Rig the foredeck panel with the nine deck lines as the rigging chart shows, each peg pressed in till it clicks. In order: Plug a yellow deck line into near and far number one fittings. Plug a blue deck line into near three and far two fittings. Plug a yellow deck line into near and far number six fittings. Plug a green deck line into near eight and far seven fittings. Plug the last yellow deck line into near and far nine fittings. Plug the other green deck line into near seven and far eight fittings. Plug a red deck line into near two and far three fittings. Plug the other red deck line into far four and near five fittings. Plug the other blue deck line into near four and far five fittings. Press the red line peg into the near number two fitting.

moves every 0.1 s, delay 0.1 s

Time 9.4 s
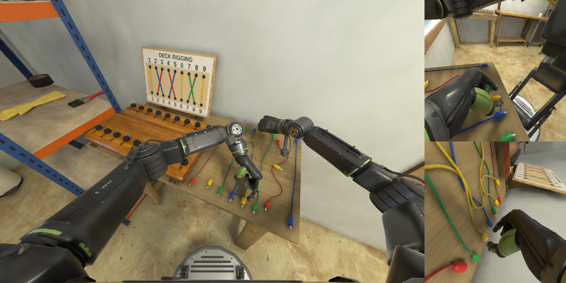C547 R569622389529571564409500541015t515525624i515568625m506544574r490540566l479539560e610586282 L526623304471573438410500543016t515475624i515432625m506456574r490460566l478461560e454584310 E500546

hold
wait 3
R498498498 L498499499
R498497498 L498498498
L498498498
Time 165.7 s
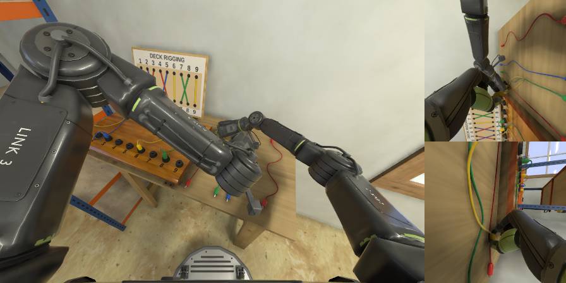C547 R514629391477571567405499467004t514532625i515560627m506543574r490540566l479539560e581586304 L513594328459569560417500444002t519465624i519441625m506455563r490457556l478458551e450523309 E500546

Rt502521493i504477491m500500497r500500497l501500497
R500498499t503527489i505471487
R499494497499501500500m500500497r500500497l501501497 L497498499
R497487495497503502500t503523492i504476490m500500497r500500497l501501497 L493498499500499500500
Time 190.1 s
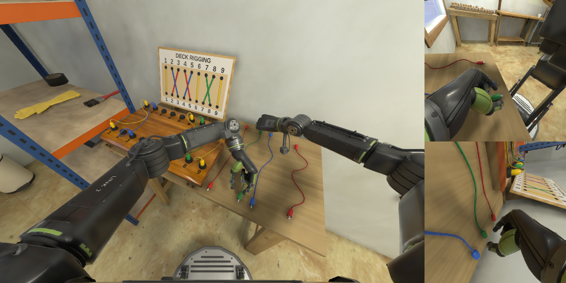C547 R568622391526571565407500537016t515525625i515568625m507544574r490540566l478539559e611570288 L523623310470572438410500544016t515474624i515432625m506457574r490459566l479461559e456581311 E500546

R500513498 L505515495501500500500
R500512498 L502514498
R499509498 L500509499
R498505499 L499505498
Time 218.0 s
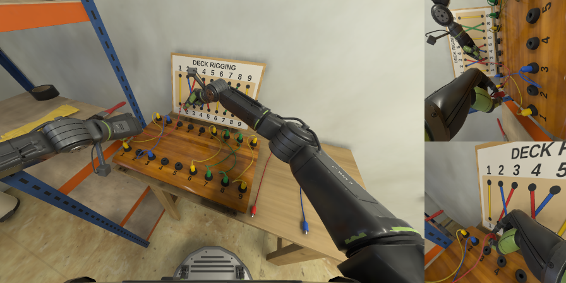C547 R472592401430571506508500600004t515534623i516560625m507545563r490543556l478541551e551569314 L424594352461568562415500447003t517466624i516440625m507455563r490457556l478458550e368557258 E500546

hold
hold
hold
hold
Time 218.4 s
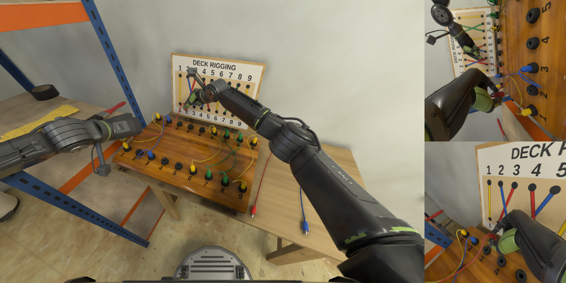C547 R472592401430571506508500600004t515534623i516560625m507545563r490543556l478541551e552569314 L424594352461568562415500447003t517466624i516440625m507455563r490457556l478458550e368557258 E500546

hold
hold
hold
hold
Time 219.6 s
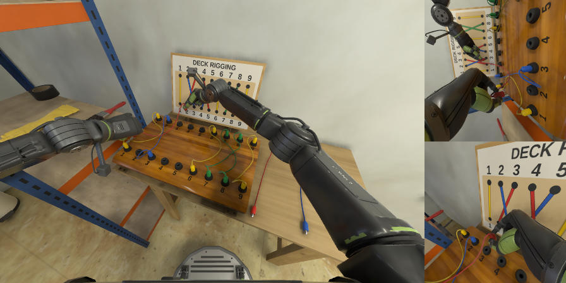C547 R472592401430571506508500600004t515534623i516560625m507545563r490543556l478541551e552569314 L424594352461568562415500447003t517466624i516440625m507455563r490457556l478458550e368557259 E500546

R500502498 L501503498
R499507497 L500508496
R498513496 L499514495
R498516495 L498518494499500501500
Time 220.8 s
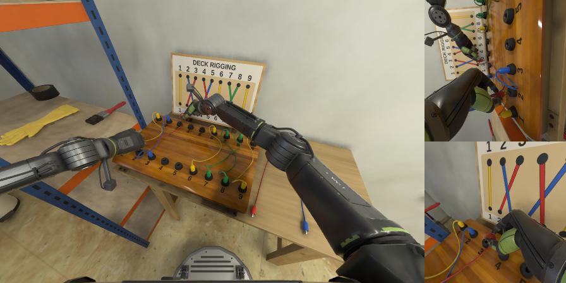C547 R469605399430571506508500600004t515534623i516560625m507545563r490543556l478541551e551576312 L422608349460568561415498447003t517466624i516440625m507455563r490457556l478458550e368560256 E500546

hold
hold
R493501499
R484503499501500499500e480493500 L501499500499500500500
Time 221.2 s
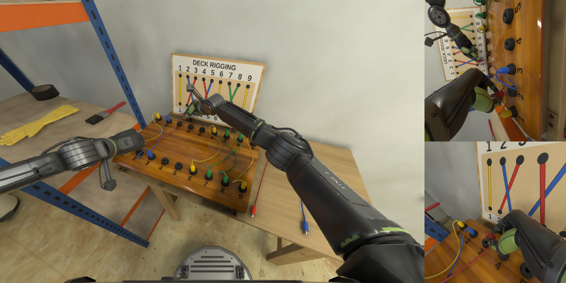C547 R469605399430571506509500600004t515534623i516560625m507545563r490543556l478541551e551576312 L422608349460568561415498447003t517466624i516440625m507455563r490457556l478458550e368560256 E500546

R481505499e477490500 L500501500
R485505500501500499500e480491499 L500502499t500492498i502510497
R492506499e486495499 L501503499500500501500
R499505498e494498500 L502503499
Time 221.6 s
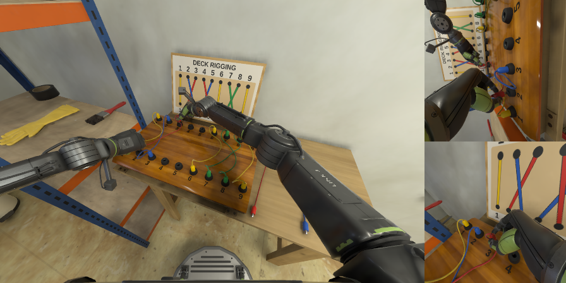C547 R462608399431572506508499600004t515534623i516560625m507545563r490543556l478541551e543573312 L422609349460569561415498447004t517466624i516441625m507455563r490457556l478458550e368560256 E500546

R502505498e496499501 L502503499
R502506498t501511497i502488496e497500500 L501504499
R501506498t500513496i502486495
Rt499515495i502484494 Lt501488496i501511496
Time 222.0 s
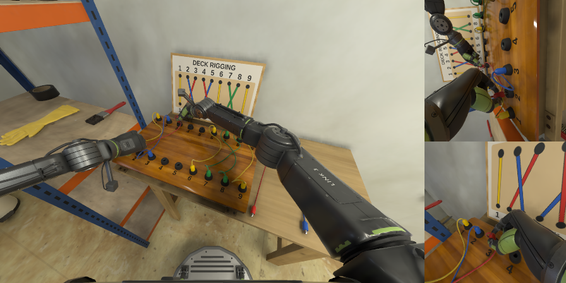C546 R461609400431572507508498600003t518534623i517559625m507545563r490543556l478541551e541572313 L422610349459568561415497447004t516467624i516441625m507455563r490457556l478458550e368561257 E500546

R501504499t499518494i503482493 Lt502486495i502513495
Rt499520493i503480492 Lt502484494i502515494
Rt499521493i503479491 Lt503482494i503518493
Lt503479492i504521491
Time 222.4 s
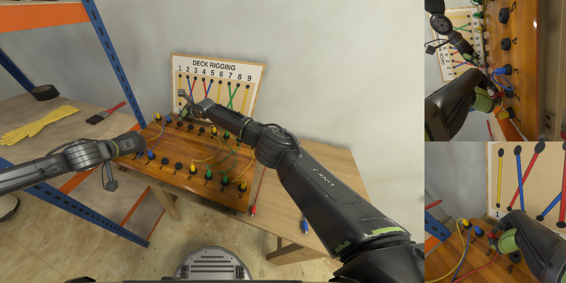C546 R461609400430572507508499600003t518534623i517559625m507545563r490543556l478541551e541572313 L422610350459568561415497447003t516466624i516441625m507455563r490457556l478458550e368561258 E500546

R501501499t498520492
R501493500t502521492
R505489500500500499500
R510488499500500497500t508520493
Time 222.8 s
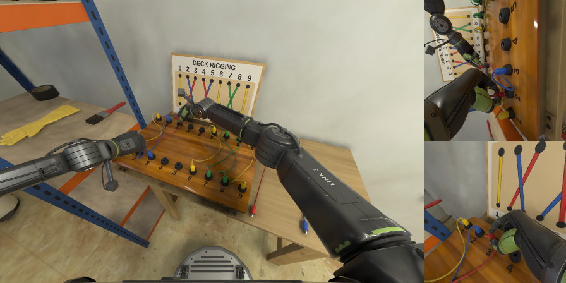C546 R461608400431572506508499600000t510536623i524556624m507545563r490543556l478541551e541572313 L422610349460568561415497447002t516465624i518441625m507455563r490457556l478458550e368561257 E500546

R514489498501500496500t511512497i494487495
R516491497501500495500t512507499i493492497
R515494497500500495500t511508498
R512496498500500496500i499491497 Lt504480492
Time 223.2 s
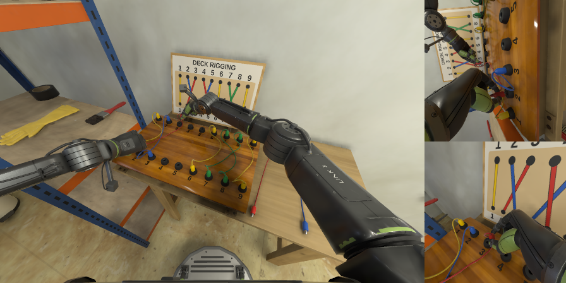C547 R467605399436577507509498600004t516533625i517559625m507545563r490543556l478541551e547569314 L422610349460568561415497447002t516465624i518441625m507455563r490457556l478458550e368561257 E500546

R507497498t502512496i500492497
hold
Rt499511497
hold
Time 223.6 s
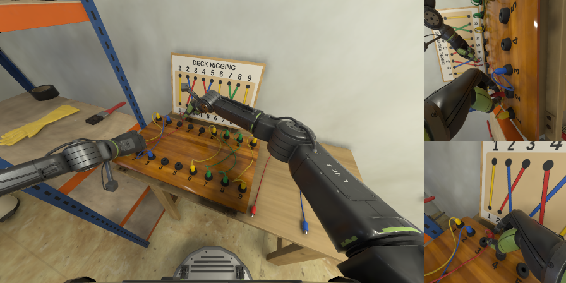C547 R470604399438578507509498600004t520533624i516560625m507545563r490543556l478541551e549568314 L422610349460568561415497447002t516465623i518441625m507455563r490457556l478458550e368561257 E500546

Lt505480492
hold
R498500499
R490503499501500499500t499510497
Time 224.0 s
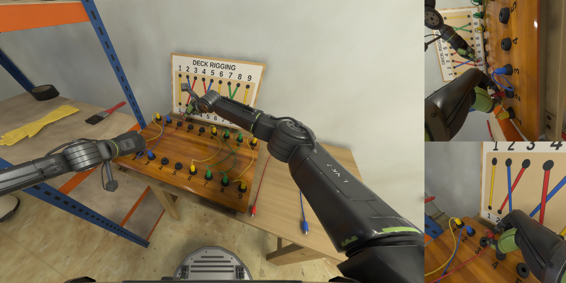C546 R469604399438578507508498600004t519533624i516560625m507545563r490543556l478541551e549568314 L422610349460568561415497447002t517465623i518441625m507455563r490457556l478458550e368561257 E500546

R484505499502500498500
R483506499503500498500
R487506499
R494506499501500499500
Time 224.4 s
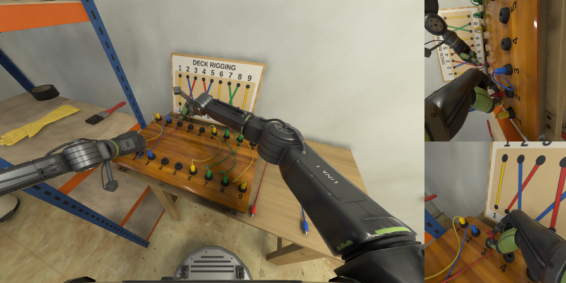C546 R463607399440580509508495600004t517534624i516560625m507545563r490543556l478541551e542569313 L422610349460568561415497447002t517465623i518441625m507455563r490457556l478458550e368561257 E500546

R499505499
R501505498
R502505498t499511497i502489497
Rt498513495i502486495 Lt505480492
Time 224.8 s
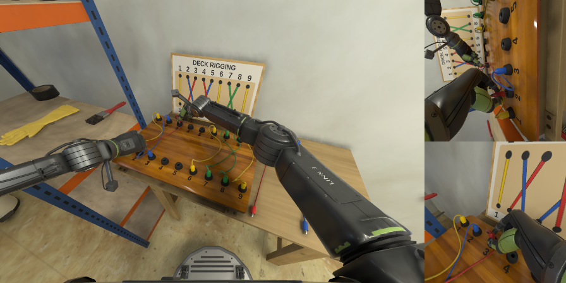C546 R462609400440580509508494600003t518534624i516560625m507545563r490543556l478541551e539570313 L422610349460568561415497447002t517465624i518441625m507455563r490457556l478458550e368561257 E500546

R501504498t498515494i503484494
Rt498517494i503481493
Rt499519493i504479492
R502502498t498521491i504477490
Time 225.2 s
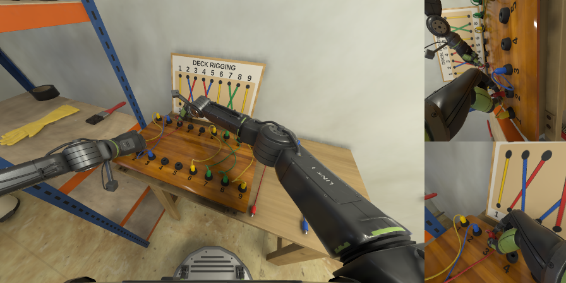C546 R462609400440580509508494600002t518535624i516559625m507545563r490543556l478541551e539570313 L422610350460568561415497447002t518465624i518441625m507455563r490457556l478458550e368561257 E500546

R502499498t498521492
R503495499500500501500
R507491499501500502500t503519493i498479491
R513491498501500503500t507513496i496487495e519497504
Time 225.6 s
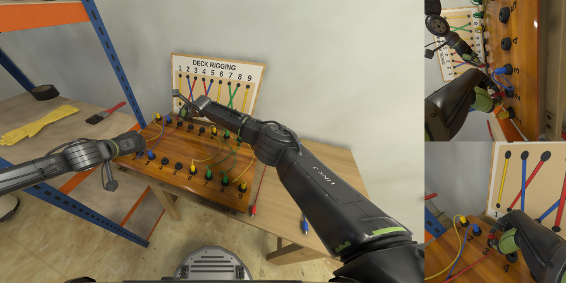C546 R462608399440579509508495600001t510536623i521557625m507545563r490543556l478541551e540570313 L422610349460568561415497447002t518465624i518441625m507455563r490457556l478458550e368561257 E500546

R517493496500500504500t510509498i499492497
R517495496500500505500i501492497 Lt506480492
R513496497501500504500t504511497
R509497497501500503500t500511497
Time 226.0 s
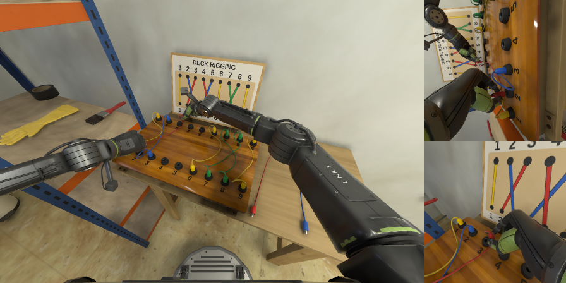C546 R469606398435576510509494599004t517533624i516559625m507545563r490543556l478541551e550570314 L422610349459568561415497447002t518465624i518441625m507455563r490457556l478458550e368561257 E500546

hold
hold
hold
hold
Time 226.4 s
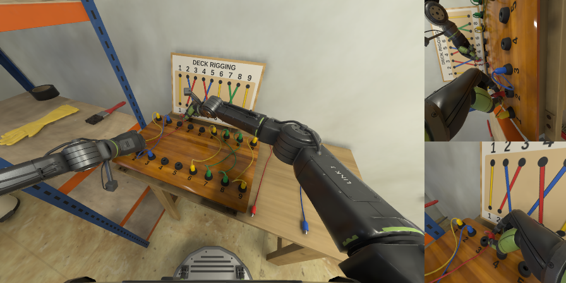C546 R470605398434574511509494599003t516534624i516559625m507545563r490543556l478541551e554571314 L422610349459568561415497447002t519465624i518441625m507455563r490457556l478458550e368561257 E500546

hold
R501499500
hold
R501499499
hold
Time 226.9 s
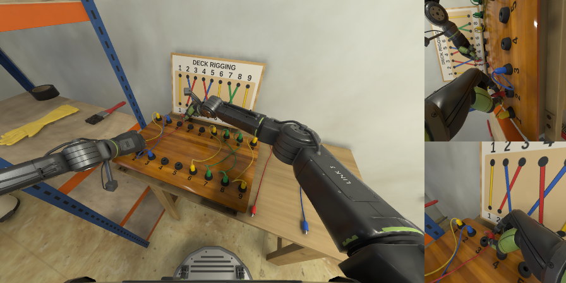C546 R470605398434574511509494599003t516534624i516559625m507545563r490543556l478541551e553571314 L422610349459568561415497447002t519465624i518441625m507455563r490457556l478458550e368561257 E500546

hold
R493501500
R485502501499500499500
R481503501
R484503501
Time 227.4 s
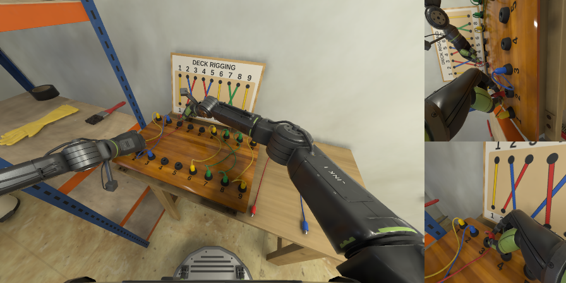C546 R465606399435575510509495599003t516534624i516559625m507545563r490543556l478541551e549571314 L422610349459568561415497447002t519465624i518441625m507455563r490457556l478458550e368561257 E500546

R491505500
R498505499
R502505499
R502504499
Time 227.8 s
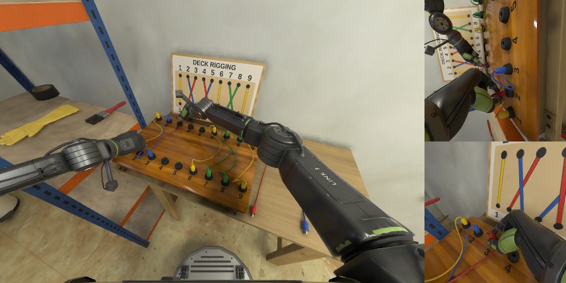C546 R462609399435575510509495599003t516534624i516559625m507545563r490543556l478541551e543572313 L422610349459568561415497447002t519465624i518441625m507455563r490457556l478458550e368561257 E500546

Rt500510497
Rt500513496i502488496
Rt500515495i502486495
Rt501517494i503484494
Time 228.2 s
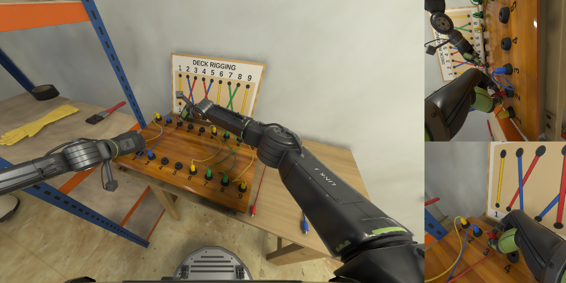C546 R462609400434575510509494599003t516534624i516559625m507545563r490543556l478541551e543572313 L422610349459568561415497447002t519465624i518441625m507455563r490457556l478458550e368561257 E500546

Rt501522491i504479491 Lt505476490i502524488
R500502498500500499500t502528487i505473487 L501502498t505474489i503527487
R500503498t502529487i504472487 L502503498499500499500t506472488i504528486
R501504498500501500500i504472486 L502504498i505526487
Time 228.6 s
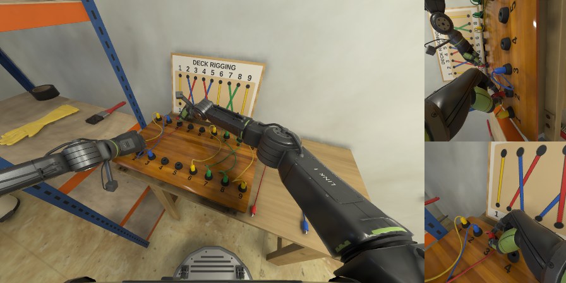C546 R462610400435575510509494599001t515535624i517559625m507545563r490543556l478541551e543572313 L422610349459568561415497447002t519466624i516442624m507455563r490457556l478458550e368561257 E500546

R501506498500503500500 L501505499
R500506498500506499500 L501506499499500500500t505471488
R500507497500510499500e496499500 L501505499
R500507497499512500500 L501506499
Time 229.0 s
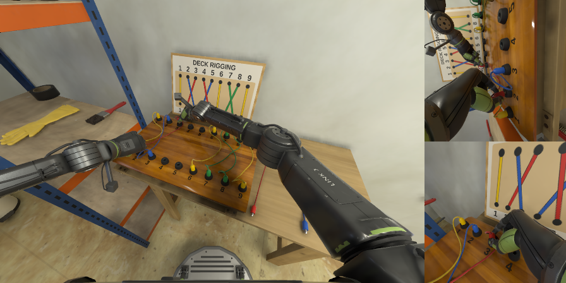C546 R462610400436575515515493599001t515535624i516559625m507545563r490543556l478541551e542573313 L422611349459568561415497447002t519466624i516442624m507455563r490457556l478458550e368561258 E500546

R500507498499512500500
hold
R501506499499503499500
Lt504471487
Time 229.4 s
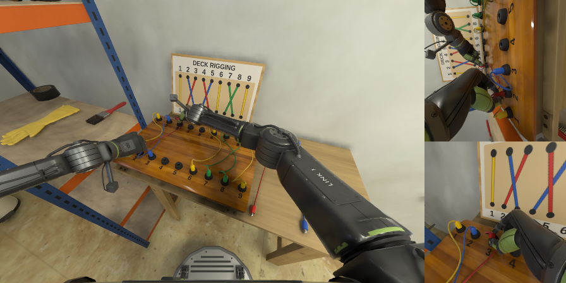C546 R462611400438575523528493596001t515536624i516559625m507545563r490543556l478541551e541573314 L422611349459568561415497447002t519466624i516442624m507455563r490457556l478458550e368561258 E500546

hold
Rt504531485i506468484 Lt504468485i506529485
R501507499500500500500t505534482i507466481 L500506501t505465482i507532482
R500508499501501500500 L499507501
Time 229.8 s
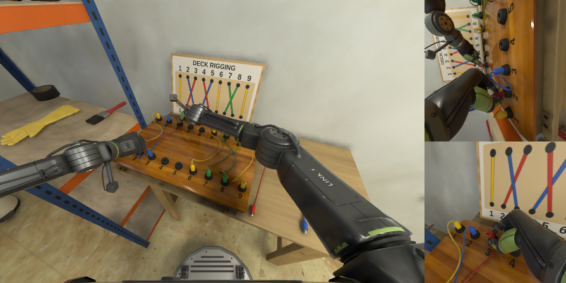C546 R462611400438575524528493596001t515536624i516559625m507545563r490543556l478541551e541572314 L422611349459568561415497447002t518466624i516442624m507455563r490457556l478458550e368561258 E500546

R500508499501503499500i507465480 L499508501
R500508499500504499500
R500510499500506500500 L499509500t506465482
R499512499499508500500 L499510500
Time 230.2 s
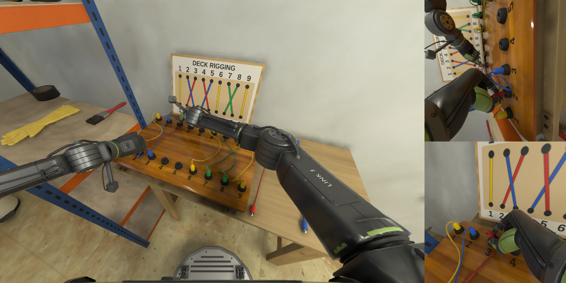C546 R462612400439574528532491594001t516536623i516559625m507545563r490543556l478541551e541573314 L422612350460568561415497447001t518465624i516442624m507455563r490457556l478458550e367561258 E500546

R499510499499509499500 L499510500498499500500
R499510499499508499500 Lt503465482i507533482
R499510500499506499500 L498510501
hold
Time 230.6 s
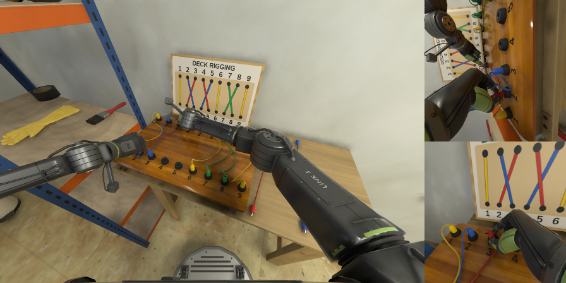C546 R461612400443574535543491590000t515537623i516559625m507545563r490543556l478541551e537574313 L422612350459568561415497447001t516464624i516442625m507455563r490457556l478458550e367562259 E500546

R500510501
hold
hold
R500507500
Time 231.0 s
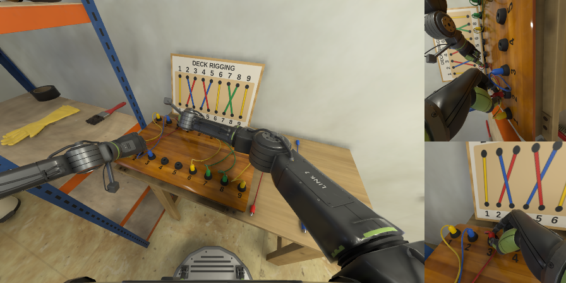C546 R461612400443574536544491589000t515537623i516559625m507545563r490543556l478541551e536574313 L422612350460568561415498447001t515464623i516441625m507455563r490457556l478458550e367562259 E500546

R501504500 L497509500497499500500
R501501500 Lt507467483i508535480
R501499499 L497510499
L496510499t506466483i507534481
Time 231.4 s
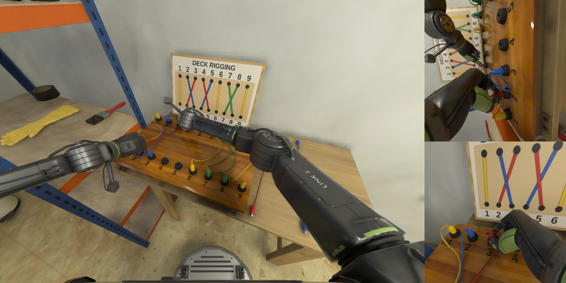C546 R462612399443575535544491589000t515537623i516559625m507545563r490543556l478541551e537574312 L422612350460569560415498447000t514464623i516441625m507455563r490457556l478458550e367561258 E500546

R501499499500500500500 L496511499
hold
Lt506465482i507536480
hold
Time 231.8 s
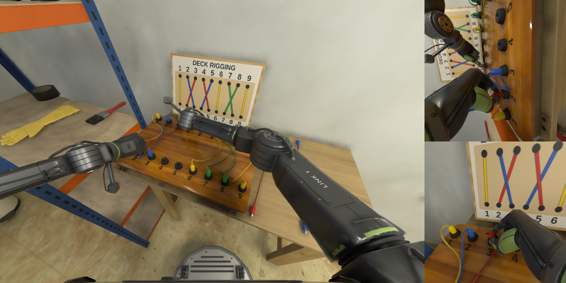C546 R462612399444575535544491589000t514537623i516559625m507545563r490543556l478541551e537574312 L422613349460569560415498447000t513463623i516441625m507455563r490457556l478458550e367562258 E500546

hold
L496509498498499501500
L497508497498499502500
L497508497
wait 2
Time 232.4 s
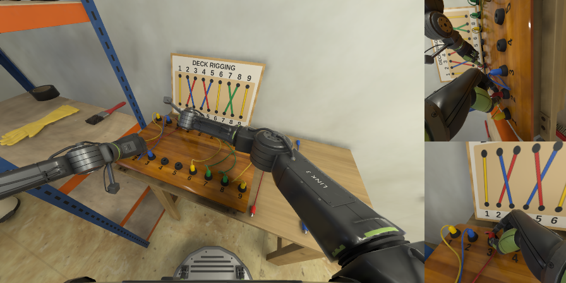C546 R462612399443575535544491589000t514537623i516559625m507545563r490543556l478541551e537574312 L422613349459569560416496447000t513463623i516440625m507455563r490457556l478458550e367562258 E500546

L497507498
hold
hold
L497508498
L496508497
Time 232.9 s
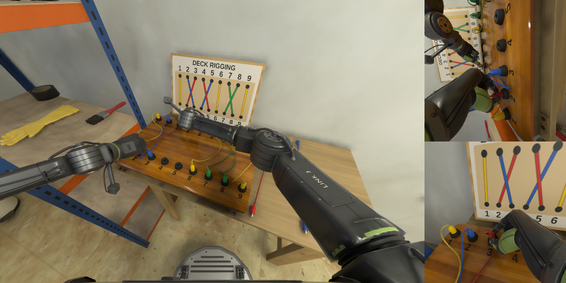C546 R462612399443575535544491589000t514537623i516559625m507545563r490543556l478541551e538574312 L422613349459569560416496447000t513463623i516440625m507455563r490457556l478458550e368562258 E500546

hold
L496509498
hold
Rt506533483
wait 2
L498503498498499500500
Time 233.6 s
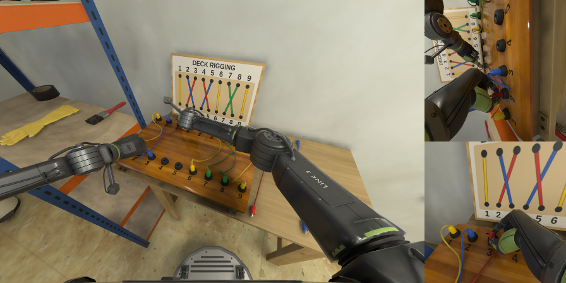C546 R462612399443575535544491589000t514537623i516559625m507545563r490543556l478541551e537574312 L422613348459568560415497447000t513462623i516440625m507455563r490457556l478458550e367562257 E500546

L500498499
L500497499499498501500t505476489i505528487m500500502r500501502l500501501
L501498499499497501500t502494497i501509496m500500505r500502506l501501503
L501497500500493501500t501508501i499496500m500502508r500502505l501502507
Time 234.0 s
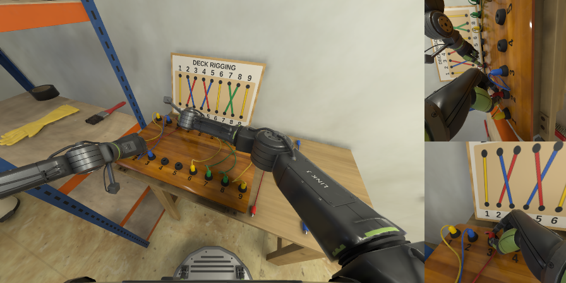C547 R462612398444575535544491589000t514537623i516559625m507545563r490543556l478541551e538574312 L423613348458569559416496445000t514463623i516440625m507455564r490458557l478459551e368562257 E500546

L501495502500489500500t501509501i499494500m500501508r500502507l500502505
Rt506526489i506470485 L502494504500488500500t501509501i499494500r500501505l500501503
Rt505518493i504477490m500501499r499501499l500501499 L502494504500489501500t500505501i499496500r500501503l500500502
Rt504515495i503480492 L502495502500493501500t500501500i500499500m499500502r500500502
